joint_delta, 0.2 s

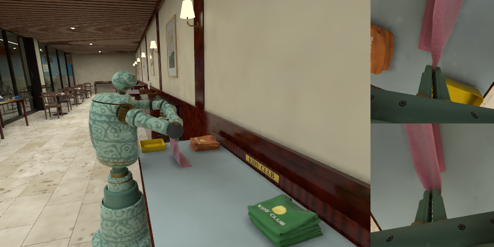R joints 77 49 -69 135 118 -129 41, 385 -190 212, 20 -2 -98, 98 -9 20, 4. L joints 88 25 -82 120 115 -121 39, 410 59 213, 20 -1 -98, -98 8 -20, 4. Torso joints 324. Base. Camera -90 -1534 659, 36 90 -23, 92 -38 -3

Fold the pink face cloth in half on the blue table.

R469508484529474515514502 L480504479531485513524496 B500500500
